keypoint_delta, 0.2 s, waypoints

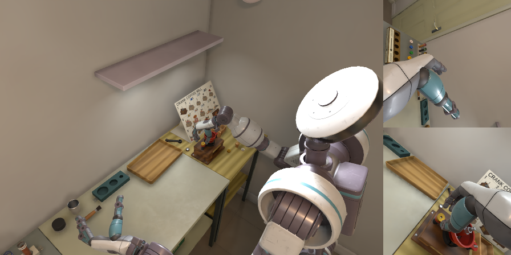R 108 1062 1190, -1 100 0, -89 -1 46, 37, tips 21 27 154, 34 85 155, 9 84 154. L -265 749 477, -40 -11 91, 87 -36 34, 119, tips 21 14 152, 30 -130 154, 6 -130 154. Base. Camera 2001, 3 63 78, 100 -4 0

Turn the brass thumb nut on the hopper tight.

R498500493487500506513500492t504506499i500500500m500500500 L500501499 B500500500
